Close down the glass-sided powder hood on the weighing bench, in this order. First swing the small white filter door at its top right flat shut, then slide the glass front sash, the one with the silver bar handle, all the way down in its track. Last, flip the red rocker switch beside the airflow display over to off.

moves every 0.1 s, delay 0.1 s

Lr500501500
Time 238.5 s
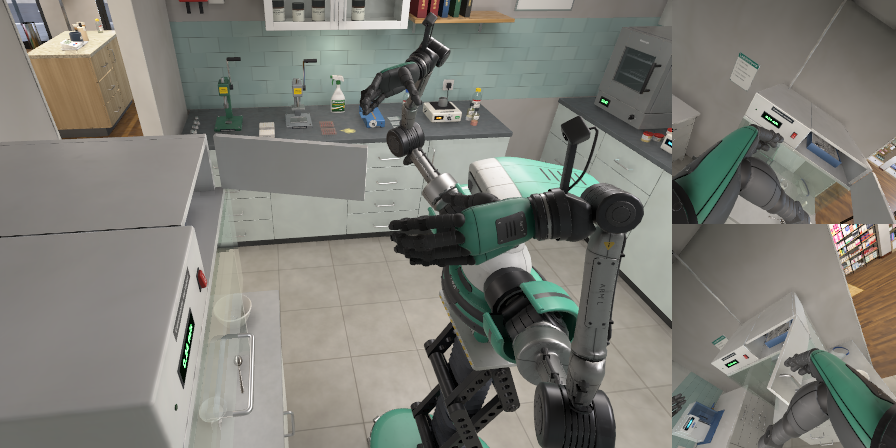C536 R533584485492536407401509512096t515488623i521606624m504606625r487607622l472604602e559643561 L532585374437536569574499568096t515512623i521394624m504394625r487393622l472396602e589649334

R499501500501500501500 L499502500499500500500t500494501i500506501m500506500r500506500l500504502
R497504500502499504500 L497507501497500501500t500489501i500511501m500512500r500512500l500509504
R493509501503498508500 L493514502495500501500t500488501i500512501m500512500r500512500
R490514502505497511500 L489520503493500501500t500487500i500512500m500512500r500512500
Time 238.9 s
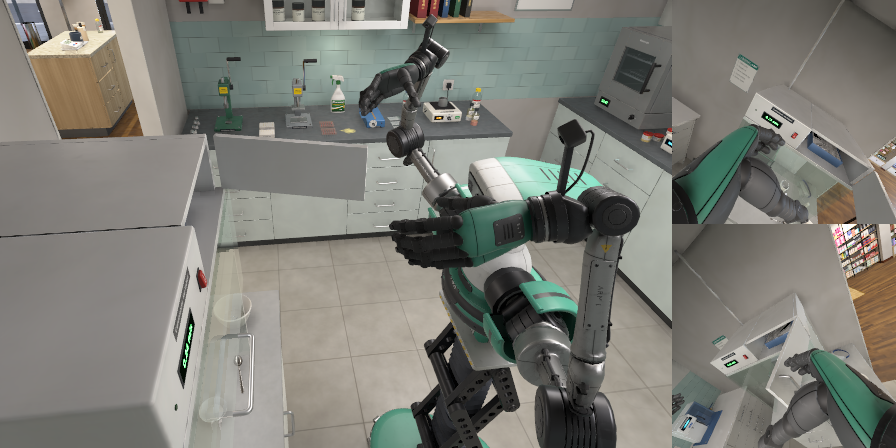C536 R532585485491538408401505511096t515488623i521606624m504606625r487607622l472604602e559643562 L531587374437538568574501568086t515504624i521403626m504402625r487402622l472402605e590650334

R487518502507497514500 L486527504490499502500t500488500i500511500m500512500r500512500l501506503
R485520502507496516500 L484533506487499503500t500488500i500511500m500512500r500512500l501510503
R485520502507496517500 L482536506486500503500t500488500i500511500m500512500r500512500l501512502
R486520502508496517500 L481537506486500502500t500494500i500502500m500501500r500505500l500509501
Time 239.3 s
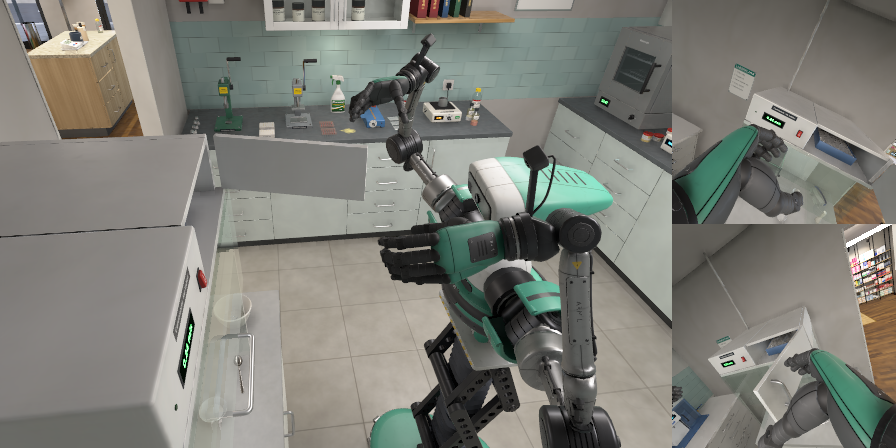C536 R527593486487544411402483506096t515488623i521606624m504606625r487607622l472604602e560651566 L525599376435546561573514567057t515489624i521418626m504417625r488417622l473412609e592657331

R486520502508496517500 L481537505487500502500t501482497i500508499m500504499r500504500l500507500
R486520502508496517500 L481537506487499503500t500499500i500503500m500503500l500503500
R486520502508496517500 L480536506487499503500t500494499i500506499l500503500
R485520501507496517500 L480536506486500502500t499506501i500499500
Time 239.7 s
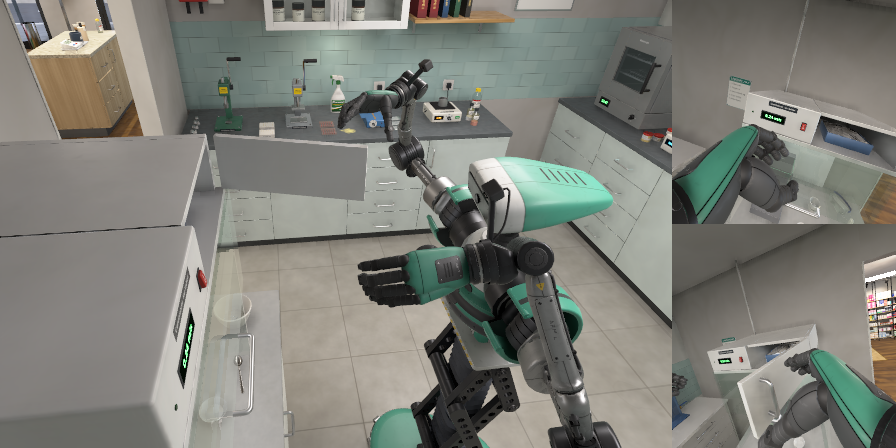C536 R520603487479551417410456495096t515488623i521606624m504606625r487607622l472604602e564662573 L516617378432555549571532563040t515479624i521425625m504423625r488423622l473420609e599666327

R485520501507496516500 L478536506487500502500i500499500
R486520501508496516500 L477536505487499503500
R486520501508496517500 L477535505487499503500
R485520501507496517500 L477534506488500502500
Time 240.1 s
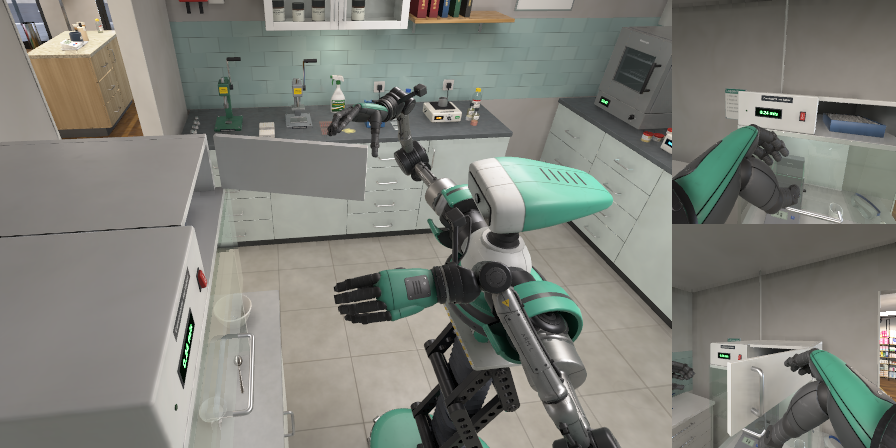C536 R514610487472555421422439486096t515488623i521606624m504606625r487607622l472604602e569666576 L508630380430560539570545556043t515482624i521424625m504424625r488423622l473421609e602669326

R485520500507496517500 L476534506488500502500
R485520499508496517500 L475534505488499503500e496505500
R485519498508497517500 L474534505488499503500e494505500
R486518497507496517500 L475534505488500503500e491506501
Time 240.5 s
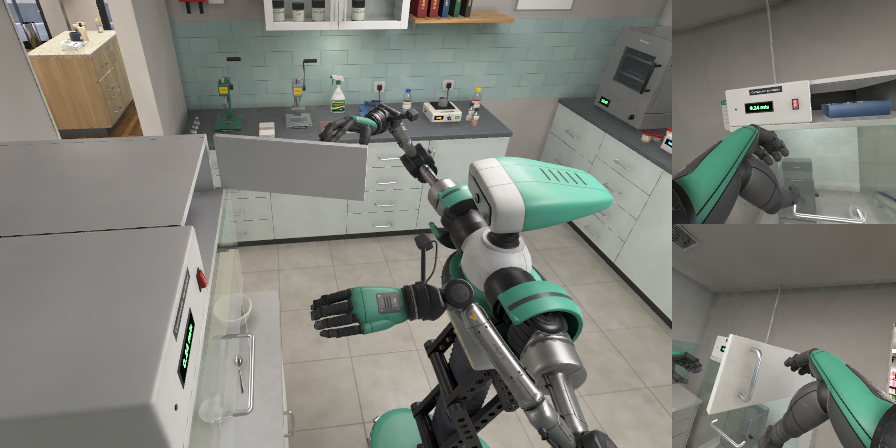C536 R507620487461555426442423473096t515488623i521606624m504606625r487607622l472604602e576671579 L496647382427563526567558546044t515482624i521424625m504424625r488423622l473421609e600672326

R489514497506497514500 L479529505490500502500e490506501
R492509496504498509500 L485520503493500501500e492504501
R494506495503498506500 L490513502495499501500e493502501
R495506492504498506500 L492511501496499501500
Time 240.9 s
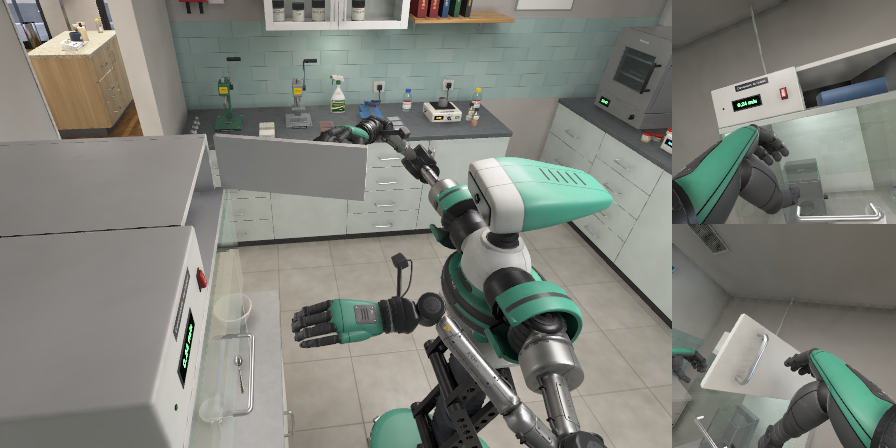C536 R502625485456554428456417465096t515488623i521606624m504606625r487607622l472604602e576672579 L489657384426564519566564539044t515482624i521424625m504424625r488423622l473421609e597674327

R496505491504498506500 L492511502496500501500
R494506494503499505500 L491512501496500501500
R490504489501499504500 L486520502493500501500
R487503479500500502500 L480528504490499502500
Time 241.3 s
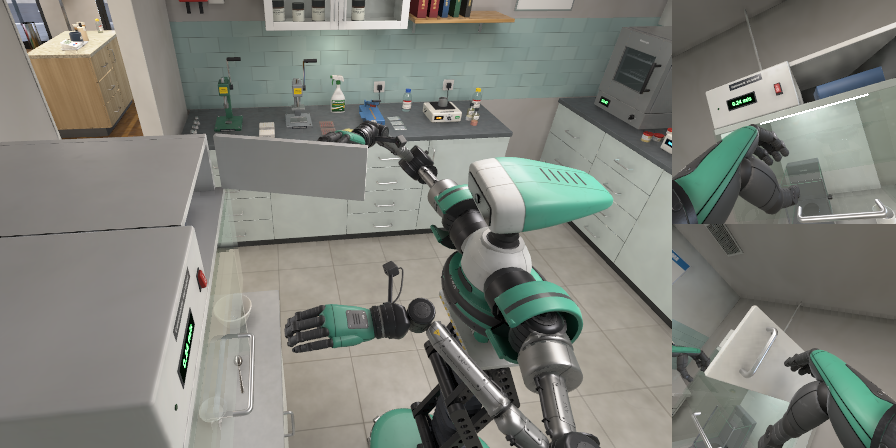C536 R499627482453554430463416461096t515488623i521606624m504606625r487607622l472604602e572673578 L485662384425564514565568535044t515482624i521424625m504424625r488423622l473421609e594676327

R488501470500501501500 L476535504489499502500
R491500467500503500500 L476537503489500502500
R494500462500506500500 L477537503489500503500
R494500456500509500500 L479537503489499503500
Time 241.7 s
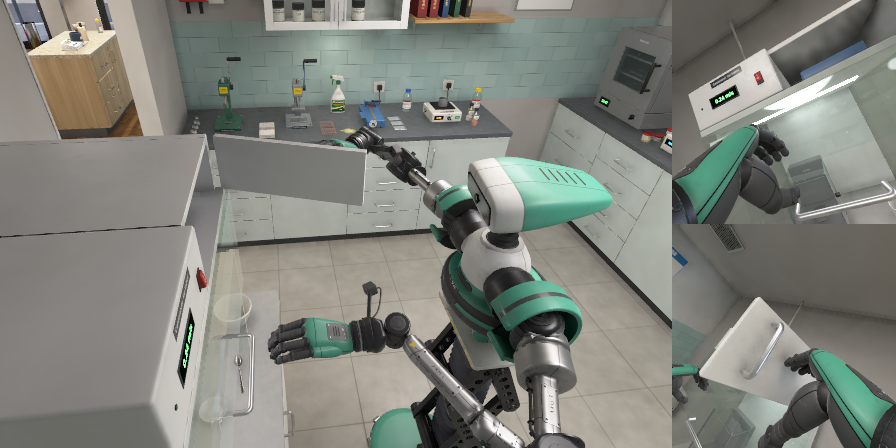C536 R495627471451553431462416462096t515488623i521606624m504606625r487607622l472604602e563672574 L476676386423564505563574525044t515482624i521424625m504424625r488423622l473421609e589679329

R491499452500511500500e435523449 L482538504489499502500e485512506
R485498451500512501500 L483538503490500502500e486511507
R475500455498512500500 L483535502491500502500e488511506
R474499455500512501500 L485531502493500502500
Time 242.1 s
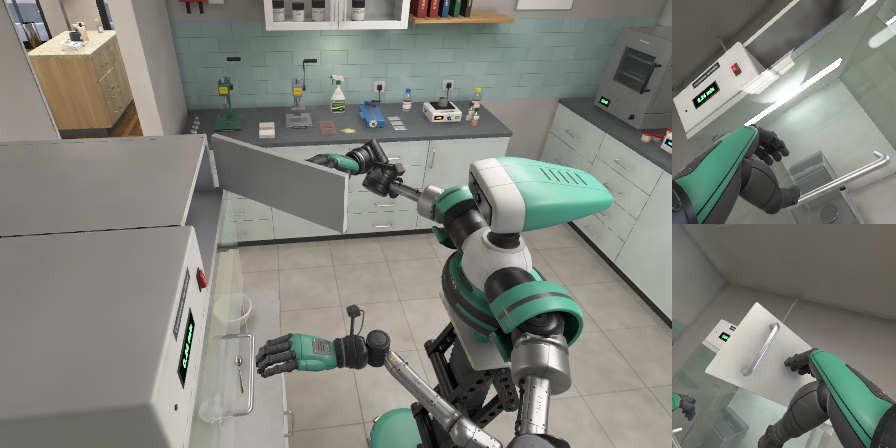C536 R488627449440553440456416469096t515488623i521606624m504606625r487607622l472604602e537676551 L468693387421560494560579512044t515482624i521424625m504424625r488423622l473421609e581686332

R472500458500512501500 L491522502494500501500
R470499460500512501500 L496514501496500501500
R466499463500511501500 L499507501
R462499466500511501500
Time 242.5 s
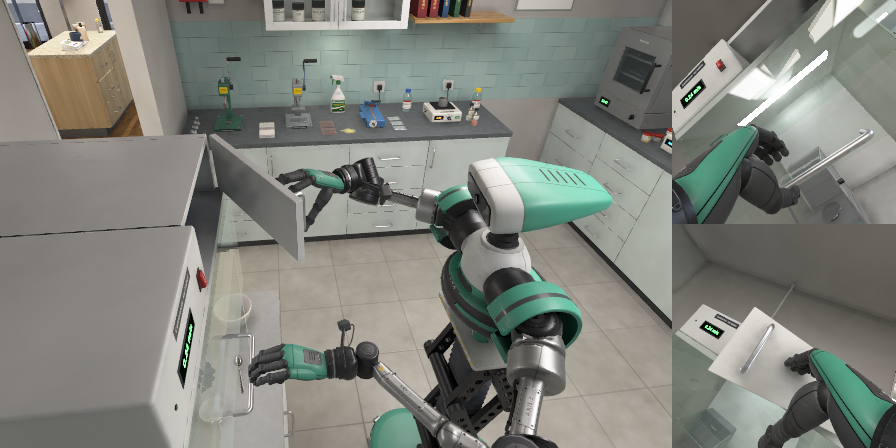C536 R475627432431553450452416476096t515488623i521606624m504606625r487607622l472604602e527672532 L465700387420559490558581507044t515482624i521424625m504424625r488423622l473421609e579689333

R459500472500512500500 L499500500
R460501477500511500500
R465501483500509501500
R471500489500507501500
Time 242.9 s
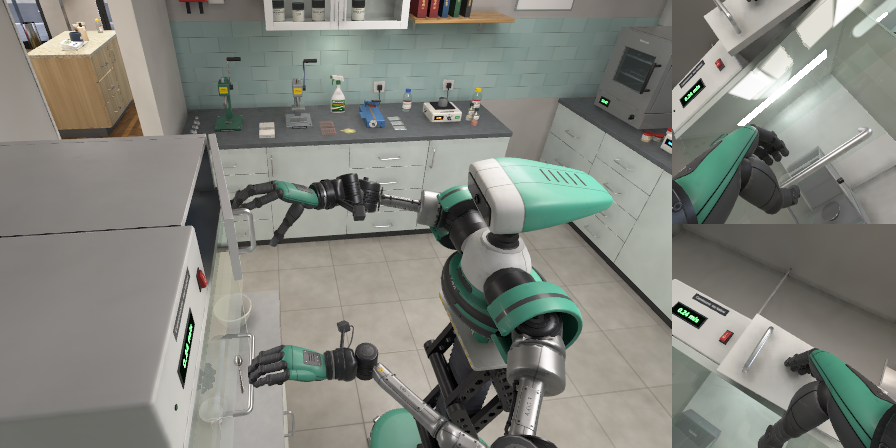C536 R460627423426554460449416483096t515488623i521606624m504606625r487607622l472604602e524669519 L464700387420559490558581507044t515482624i521424625m504424625r488423622l473421609e579689333

R479500494500506500500e501490488
R486499497500504500500e501488492
R493499499e501493498
R496500500500501500500
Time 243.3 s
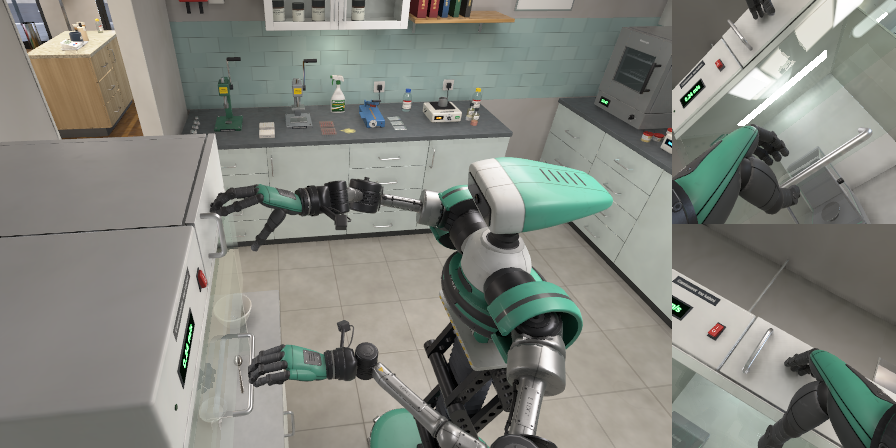C536 R453627420423553466448416487096t515488623i521606624m504606625r488605622l472604602e524664512 L465700388420559490558581507044t515482624i521424625m504424625r488423622l473421609e579689333

hold
Rr499503499
R497502501r499504499
hold
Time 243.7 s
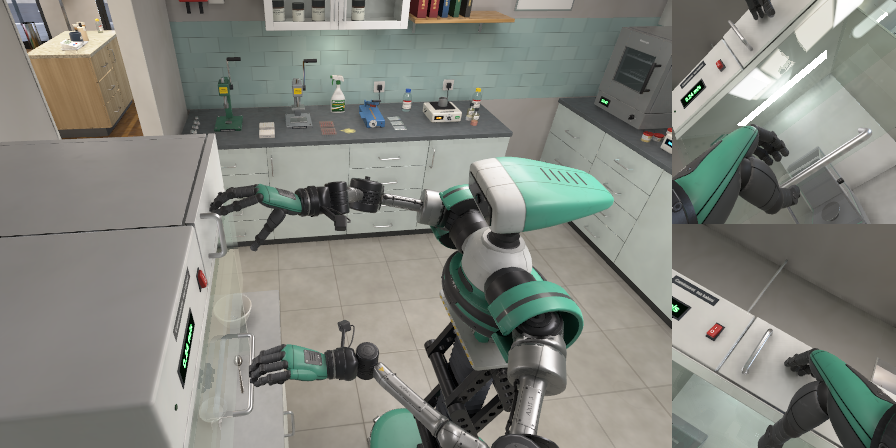C536 R453626420422553466448415487096t515488623i521606624m504606625r488604622l472604602e524664512 L465700387420559490558581507044t515482624i521424625m504424625r488423622l473421609e579689333

Rr499505499
L498500499
R497501501r499505499
Rr499505499
Rr499506499
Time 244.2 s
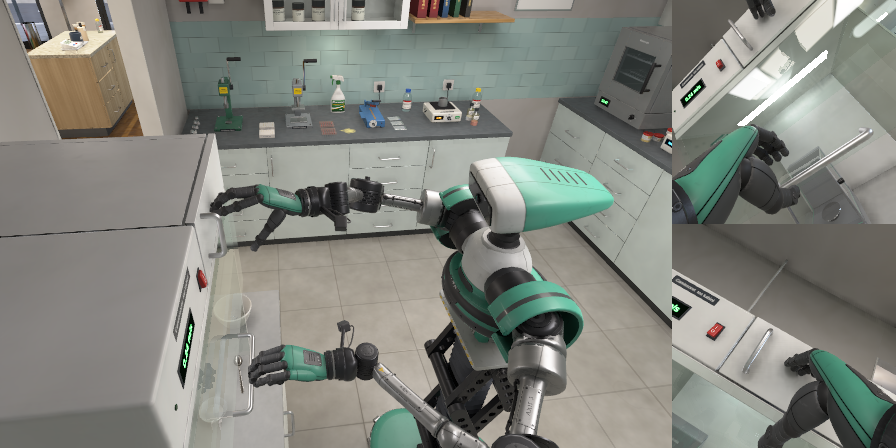C536 R453627420422553466448415487096t515488623i521606624m504606625r488605622l472604602e524665512 L465700387420559490558581507044t515482624i521424625m504424625r488423622l473421609e579689333

Rr499506498
R499501502 L497502500t500496500i500504500m500505500r500505500l500504500
R504501504r499506498e502494510 L492506499t500495500i500505500l500505500
R513502508r499504499e503491517 L487510499m500505500r500505500
R526501514r500499500 L485512499t500496500i500504500m500505500r500505500l500505500
R533503520r501496501 L486511499t500496500i500504500m500505500r500505500l500505500
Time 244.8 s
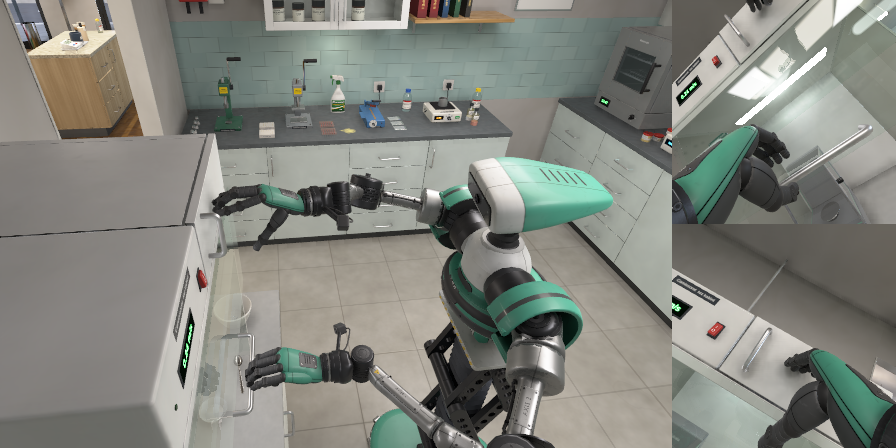C536 R456627422422553466448415487096t515488623i521606624m504606625r487611620l472604602e525662518 L460703387420559490558581507034t515478624i521429625m504429625r488428622l473426609e576691335

R534505526 L489509500t500496500i500504500m500505500r500505500l500505500
R530508530 L493505499t500496500i500504500m500505500r500505500l500505500
R525510534 L497502500t500496500i500504500m500505500r500505500l500505500
R520512536 Lt500496500i500504500m500505500r500505500l500505500
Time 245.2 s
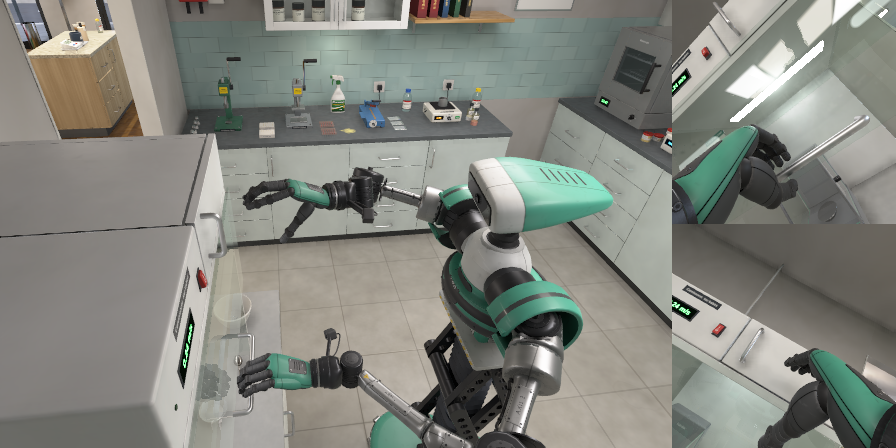C536 R468629431422553466448415487096t515488623i521606624m504606625r488608621l472604602e526664528 L457706386420559490558581507025t515474624i521433625m504435625r488434622l472432609e574692336

R516513537 Lt500496500i500505500m500505500r500505500l500505500
R513512534 L500501500t500496500i500505500m500505500r500505500l500505500
R510509525 L500506500t500496500i500505500m500505500r500505500l500505500
R506506515 L500514499t500495500i500505500m500505500r500505500l500505500
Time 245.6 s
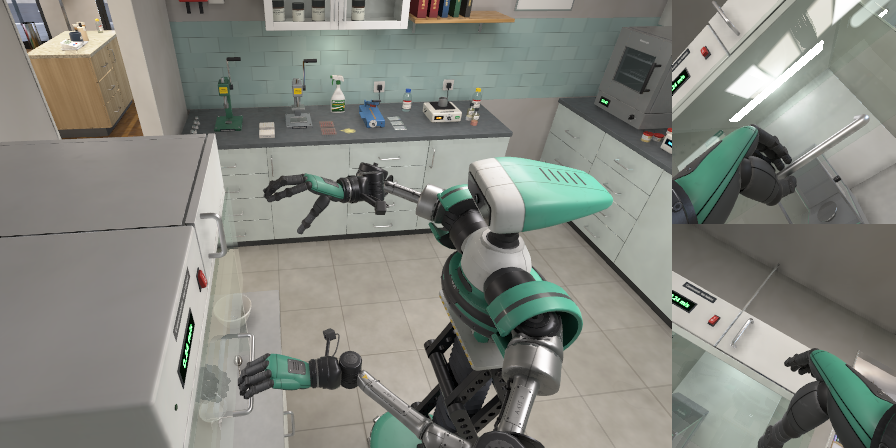C536 R476635448422553466448415487096t515488623i521606624m504606625r488607621l472604602e533669545 L456707387420559490558581507013t515468624i521440625m504442626r488441622l472439609e574693337

R502502506 L500525499t500495500i500505500m500506500r500505500l500505500
R500501501 L500536499t500495500i500505500m500506500r500501500l500501500
L500547499t500495500i500505500e498516506
L500552499t500495500r500499499e497517508
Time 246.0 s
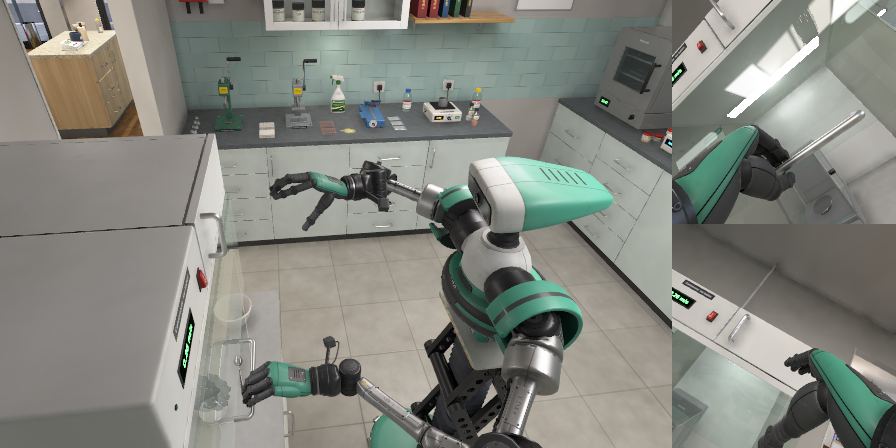C536 R477636450422553466448415487096t515488623i521606624m504606625r488607621l472604602e534670547 L456716387420559490558581507003t515463624i521445626m504448626r487444622l472442610e574696338

L501555500t500495500i500500499e497520510
L501553500t500493498i500506498m500503499r500502499l500502499e497521511
L501549500t502480490i499514494m500507496l500503499e497520511
L501541500t504469482i498521491m501510494r501504498e497517510
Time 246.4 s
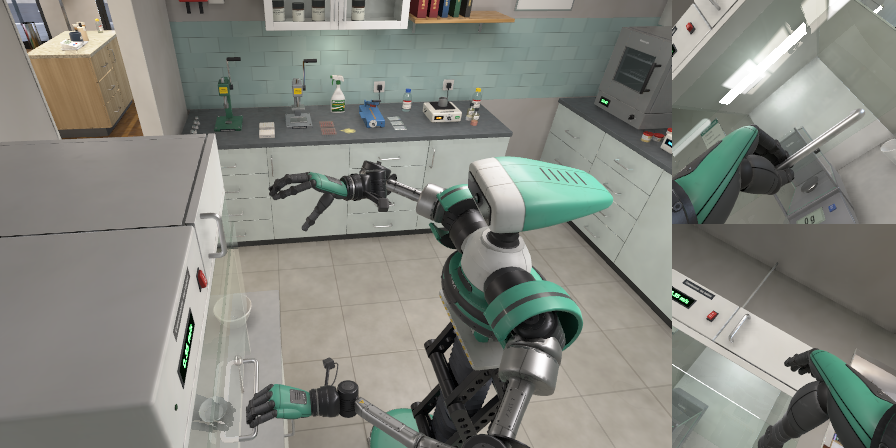C536 R477636450422553466448416487096t515488623i521606624m504606625r488607621l472604602e534670547 L456739386420559490558581507000t515458624i521446626m504450626r487444621l473441609e573706342

L501532500t505467480i498522489m501510494r501504498e497513509
L502524501t505468482l500504499e498509507
L502516501t504470483r500502499l501504499
L502512500l501505499
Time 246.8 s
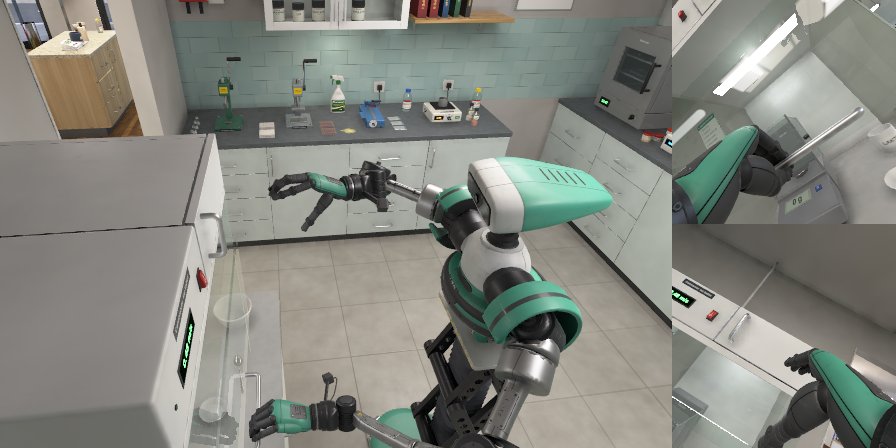C536 R477636450422553466448416487096t515488623i521606624m504606625r488607621l472604602e534670547 L456751386420559490558581507000t515456623i520448625m503453624r488446620l472440609e572710345

L502509500i499521490
L502507500
L502506500t506469482
L502507500
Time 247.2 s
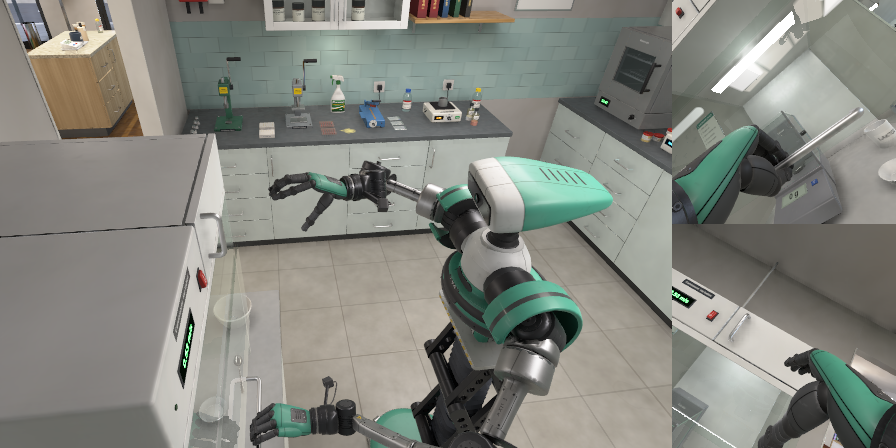C536 R477636450422553466448416487096t515488623i521606624m504606625r488607621l472604602e534670547 L456754386420559490558581507000t515456623i521448625m503453624r488446620l472441609e571711346

R501499500 L502507500r500501500
L502506500
L502504500
L502503500
